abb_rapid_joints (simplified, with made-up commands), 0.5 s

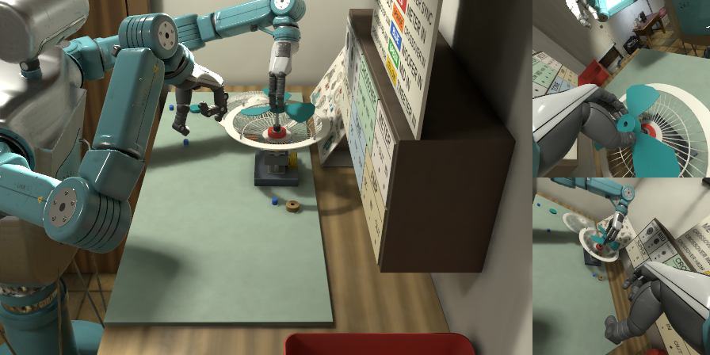R joints 113 44 -50 107 98 -98 23, 468 -164 1145, 0 0 -100, 71 71 0, 40, tips 15 9 115, 15 84 117, 6 44 74. L joints 108 29 -67 50 113 -99 -66, 613 205 1017, 0 0 -100, 8 100 0, 33, tips 16 -22 124, 24 -70 125, 6 -70 125. Torso joints 192. Base. Camera 573 -1144 1671, 1 84 -54, 100 -1 1
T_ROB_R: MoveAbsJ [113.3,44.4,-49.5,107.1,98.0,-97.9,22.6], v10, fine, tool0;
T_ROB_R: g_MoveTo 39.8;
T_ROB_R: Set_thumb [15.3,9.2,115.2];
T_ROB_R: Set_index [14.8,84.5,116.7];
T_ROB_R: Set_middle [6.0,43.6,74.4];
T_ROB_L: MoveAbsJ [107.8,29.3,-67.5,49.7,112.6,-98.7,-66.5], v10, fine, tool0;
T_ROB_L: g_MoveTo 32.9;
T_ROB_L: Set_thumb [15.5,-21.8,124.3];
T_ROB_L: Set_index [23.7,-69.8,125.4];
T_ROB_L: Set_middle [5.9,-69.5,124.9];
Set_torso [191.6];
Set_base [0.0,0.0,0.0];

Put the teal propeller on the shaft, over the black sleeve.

T_ROB_R: MoveAbsJ [113.3,44.3,-49.6,107.0,97.9,-97.9,22.5], v10, fine, tool0;
T_ROB_R: g_MoveTo 39.3;
T_ROB_R: Set_thumb [15.1,9.3,115.2];
T_ROB_R: Set_middle [6.0,43.6,74.3];
T_ROB_L: MoveAbsJ [106.3,29.6,-67.3,50.1,112.3,-98.1,-67.9], v20, fine, tool0;
T_ROB_L: g_MoveTo 18.2;
T_ROB_L: Set_thumb [15.5,-35.6,121.3];
T_ROB_L: Set_index [22.8,-61.7,123.5];
T_ROB_L: Set_middle [5.7,-64.0,123.1];
Set_base [0.0,-0.1,0.0];
